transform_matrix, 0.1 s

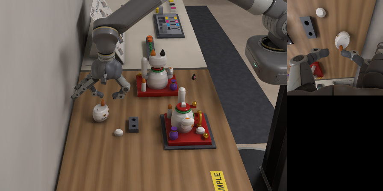R 735 133 101, 2 -7 -100, 99 -13 3, 33, tips 0 -29 158, 30 125 157, 0 27 160, -30 125 157. Base. Camera 647 1365 904, -3 -84 -54, -100 4 0
matrix: 0.134 0.991 0.024 0.735 0.989 -0.132 -0.070 0.133 -0.066 0.033 -0.997 0.101; gripper: 0.033; thumb: 0.000 -0.029 0.158; index: 0.030 0.125 0.157; middle: 0.000 0.027 0.160; ring: -0.030 0.125 0.157
base: 0.000 0.000 0.000

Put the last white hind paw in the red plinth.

matrix: -0.238 0.970 0.051 0.717 0.966 0.241 -0.091 0.144 -0.101 0.028 -0.995 0.098; index: 0.030 0.124 0.157
